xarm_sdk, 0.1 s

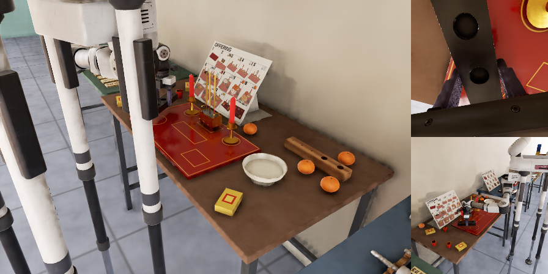R 602 261 73, 0 1 -100, 25 -97 0, 50. Base. Camera -312 -653 631, 69 52 -50, 60 -80 1
arm.set_servo_cartesian([601.9, 261.3, 73.1, -179.7, -0.4, 14.5])
arm.set_gripper_position(384)
base.move(0.0, 0.0, 0.0)

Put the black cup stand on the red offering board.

arm.set_servo_cartesian([591.4, 228.1, 76.1, -179.7, -0.4, 24.0])
arm.set_gripper_position(307)
base.move(-0.2, 0.1, 0.0)
